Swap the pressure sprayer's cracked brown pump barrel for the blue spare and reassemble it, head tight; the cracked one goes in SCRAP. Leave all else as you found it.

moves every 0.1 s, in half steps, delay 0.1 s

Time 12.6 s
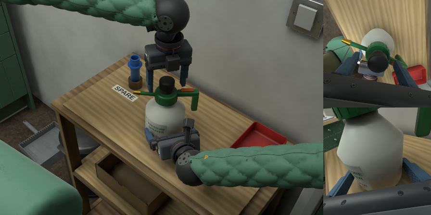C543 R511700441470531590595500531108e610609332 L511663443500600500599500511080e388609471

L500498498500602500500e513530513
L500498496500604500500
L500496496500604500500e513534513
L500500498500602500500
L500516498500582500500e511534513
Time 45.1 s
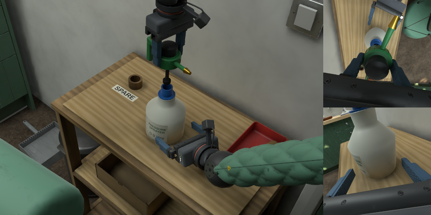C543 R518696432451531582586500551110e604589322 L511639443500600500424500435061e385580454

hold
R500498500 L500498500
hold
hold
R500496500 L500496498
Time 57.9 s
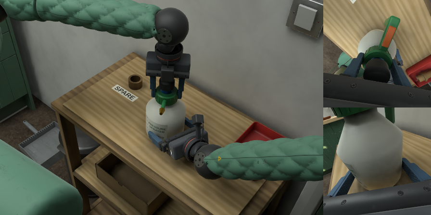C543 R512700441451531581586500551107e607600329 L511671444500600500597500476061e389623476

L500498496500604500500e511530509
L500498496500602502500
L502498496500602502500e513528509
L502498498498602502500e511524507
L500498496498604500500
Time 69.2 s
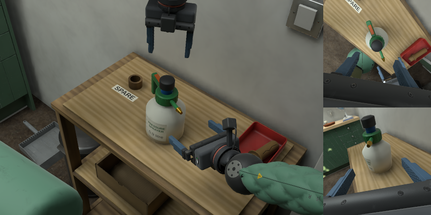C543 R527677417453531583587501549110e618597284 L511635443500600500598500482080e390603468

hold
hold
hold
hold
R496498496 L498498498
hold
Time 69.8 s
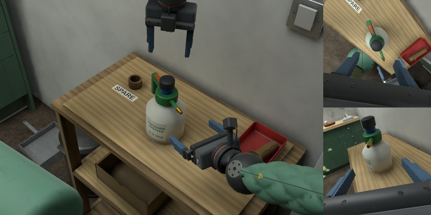C543 R527677417453531583587500549110e618596284 L511635443500600500598500482080e390603468

R496498498
hold
hold
L498498498
hold
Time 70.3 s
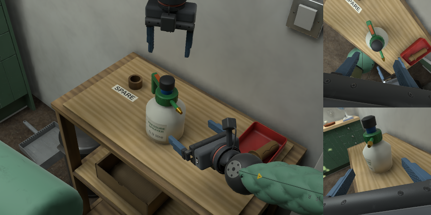C543 R526677417453531583587500549110e618596284 L511635443500600500598500482080e390603468

hold
hold
hold
hold
hold
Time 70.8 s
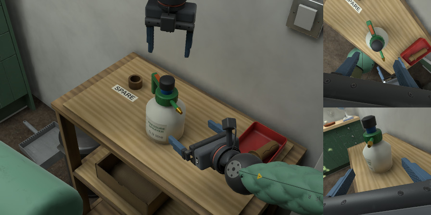C543 R526677417453531583587500549110e618596284 L511635443500600500598500482080e390603468

done
